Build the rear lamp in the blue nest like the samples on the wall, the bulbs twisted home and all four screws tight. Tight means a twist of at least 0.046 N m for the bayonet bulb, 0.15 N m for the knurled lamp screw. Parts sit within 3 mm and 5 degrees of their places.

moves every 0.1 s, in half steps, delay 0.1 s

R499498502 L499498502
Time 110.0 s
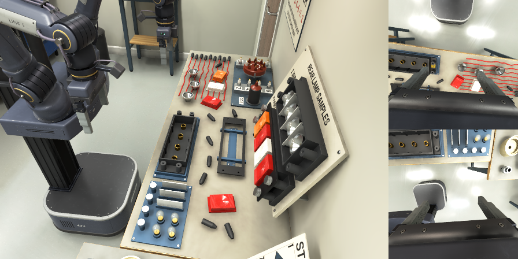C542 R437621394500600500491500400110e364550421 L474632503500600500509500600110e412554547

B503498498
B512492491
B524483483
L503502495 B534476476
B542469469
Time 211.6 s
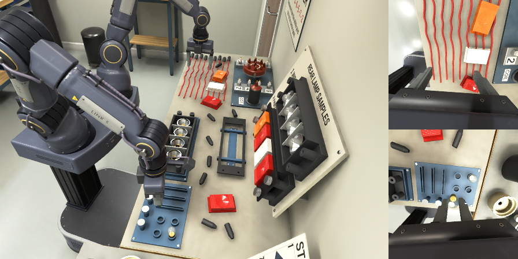C542 R479666364500600500508500400024e418559375 L508664541500600499597500474091e448555537

R508498589500464500500
R508500589500464500500
R509500588500464500500
R509498588500464500500
R506498588502464501500
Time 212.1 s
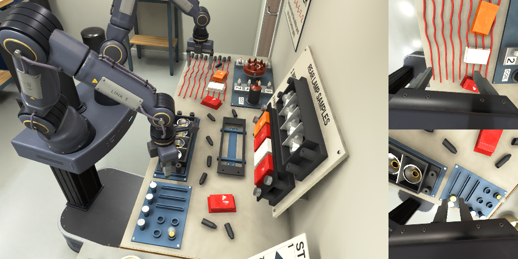C542 R482666389500600500543499410024e421558381 L508664541500600499597500474091e448555537

R508498589502464501500
R509500588501464498500
R510500586501464498500
R508498589500464500500
R508498589500464500500
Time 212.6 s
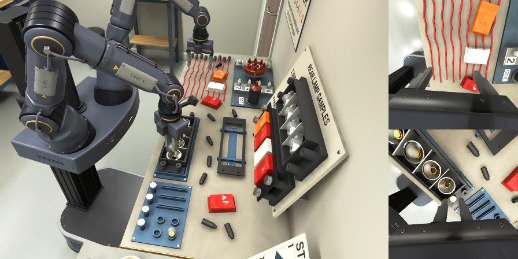C542 R485666414500600500571500430024e428558387 L508664541500600499597500474091e448555537

R508504589501464498500
R507516572501470498500
R504530551500478500500
R501542524500488500500
R500546507
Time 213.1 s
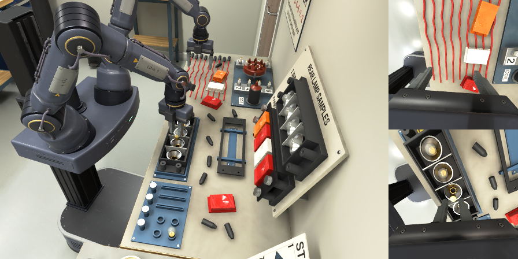C542 R487671433500600500588500452024e438562396 L508664541500600499597500474091e448555537

R498528499
R497508498
hold
hold
hold
R499502497
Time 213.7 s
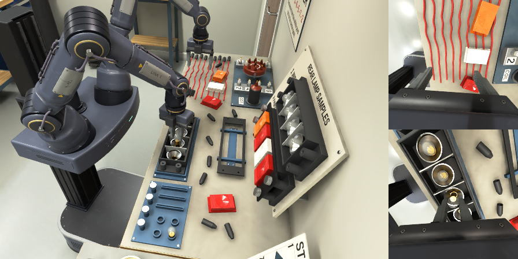C542 R487677433500600500588500452024e442564398 L508664541500600499597500474091e448555537

R499506494
R498508496
R497508498
R498510499
R498510499
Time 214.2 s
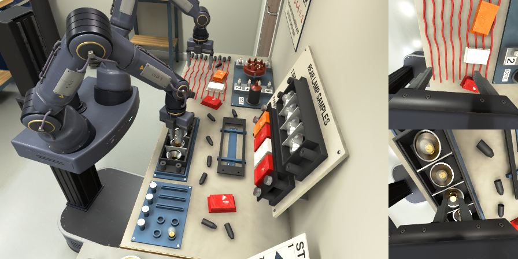C542 R487679433500600500588500452024e443565398 L508664541500600499597500474091e448555537

R498510499
R497510498
R497510498
R498510499
R498508499
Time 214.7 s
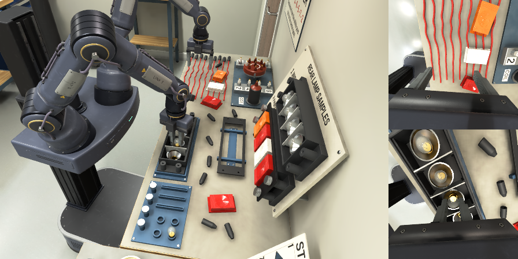C542 R487682433500600500588500452024e444566398 L508664541500600499597500474091e448555537

hold
hold
R498500499500546500500
R498500499502590501500
R498500499500606500500
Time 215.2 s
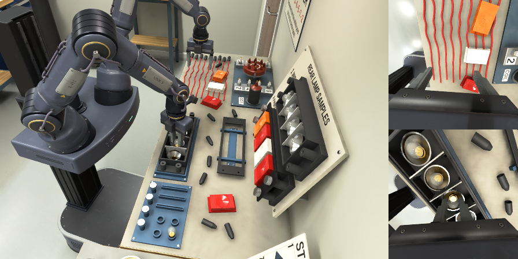C542 R487683433500600500574500433024e445566400 L508664541500600499597500474091e448555537

R498500499500608500500
R498500499500608500500
R498500499500608500500
R499500497500606500500
R499498497500602500500
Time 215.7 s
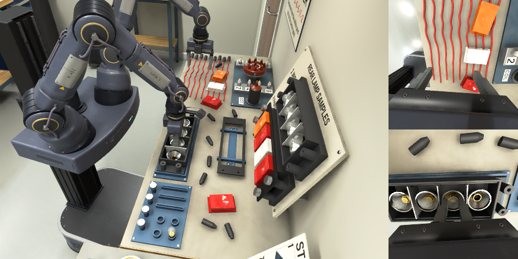C542 R487683433500600500481500402024e442563411 L508664541500600499597500474091e448555537

R499498497500578500500
R498498496500552500500
R498498496500530500500
R498498496498516499500
R497498498498508499500
